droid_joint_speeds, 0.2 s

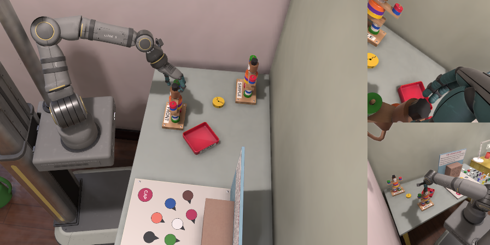R joints 69 -43 83 119 19 43 44, 427 131 968, 0 0 -100, 83 -55 0, 38, tips 13 14 104, 18 65 105, 4 65 106. Torso joints 508. Base. Camera 399 -717 1961, 4 56 -83, 100 -8 -1

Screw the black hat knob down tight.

[-0.09, 0.60, 0.19, 0.00, -0.96, -0.12, 0.76, 0.53, 0.000, 0.000, 0.000, 0.000, 0.000, 0.000, 0.000, 0.000, 0.000, 0.001, 0.000, 0.000, 0.00]
